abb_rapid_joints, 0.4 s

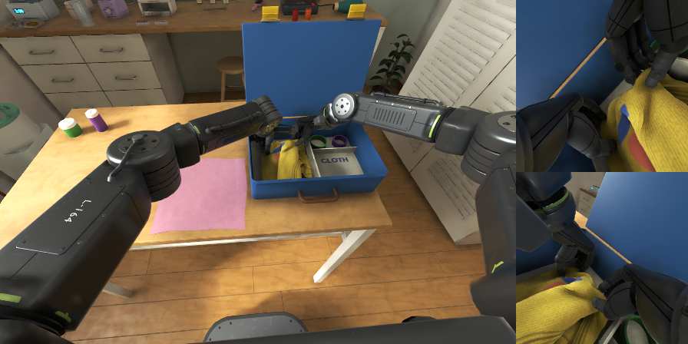R joints 86 42 -106 74 111 -37 5, 620 -171 55, -20 29 -94, 92 40 -7, 1, tips 16 36 102, 18 51 106, 3 48 105, -11 44 102, -23 45 92. L joints 78 -4 -93 48 58 -61 55, 633 -77 26, -14 1 -99, -98 11 14, 33, tips 13 -16 104, 18 -62 105, 3 -62 105, -11 -63 102, -23 -64 92. Torso joints 677. Base. Camera 130 -7 540, 62 -5 -79, -8 -100 0
T_ROB_R: MoveAbsJ [86.3,41.8,-105.5,73.9,110.7,-36.7,4.8], vmax, fine, tool0;
T_ROB_R: g_MoveTo 1.0;
T_ROB_R: Set_thumb [16.3,36.3,102.3];
T_ROB_R: Set_index [18.1,51.4,105.8];
T_ROB_R: Set_middle [2.9,48.4,104.8];
T_ROB_R: Set_ring [-10.7,43.8,102.1];
T_ROB_R: Set_little [-23.3,45.3,92.0];
T_ROB_L: MoveAbsJ [77.6,-4.4,-93.4,48.0,58.4,-61.3,55.2], vmax, fine, tool0;
T_ROB_L: g_MoveTo 33.2;
T_ROB_L: Set_thumb [12.6,-16.5,104.4];
T_ROB_L: Set_index [17.6,-62.2,105.2];
T_ROB_L: Set_middle [2.9,-62.2,105.2];
T_ROB_L: Set_ring [-10.5,-62.9,102.0];
T_ROB_L: Set_little [-23.1,-64.4,91.9];
Set_torso [677.1];
Set_base [0.0,0.0,0.0];

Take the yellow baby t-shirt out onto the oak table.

T_ROB_R: MoveAbsJ [86.3,41.7,-105.5,73.8,110.7,-36.7,4.7], vmax, fine, tool0;
T_ROB_R: g_MoveTo 0.0;
T_ROB_R: Set_thumb [15.2,51.2,95.2];
T_ROB_R: Set_index [17.2,37.8,100.9];
T_ROB_R: Set_middle [3.4,42.9,102.1];
T_ROB_R: Set_ring [-10.7,43.5,102.0];
T_ROB_R: Set_little [-23.2,45.4,92.0];
T_ROB_L: MoveAbsJ [77.4,-4.3,-93.5,48.5,58.0,-61.3,55.7], vmax, fine, tool0;
T_ROB_L: g_MoveTo 15.6;
T_ROB_L: Set_thumb [13.6,-31.5,101.4];
T_ROB_L: Set_index [17.6,-54.1,104.2];
T_ROB_L: Set_middle [3.9,-58.2,104.2];
T_ROB_L: Set_ring [-10.5,-56.9,102.0];
T_ROB_L: Set_little [-23.1,-58.4,91.9];
Set_base [0.0,-0.1,0.0];
